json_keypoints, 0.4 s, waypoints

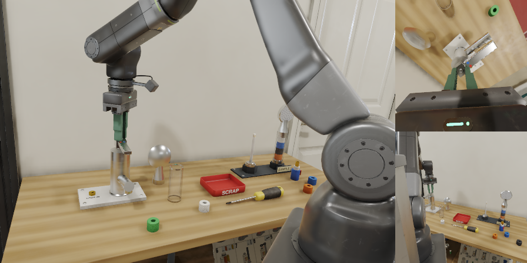R 641 -45 184, 0 0 -100, -36 93 0, 17. Base. Camera 91 495 415, 48 -84 -26, -85 -51 8
{"arm": {"points": [640.3, -45.4, 303.8, 647.4, -62.4, 183.7, 633.7, -27.5, 183.8]}, "base": [0.0, 0.0, 0.000]}

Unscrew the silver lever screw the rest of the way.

{"arm": {"points": [640.7, -44.9, 304.9, 645.4, -58.0, 184.9, 635.4, -32.4, 184.8]}, "base": [0.2, 0.0, 0.000]}
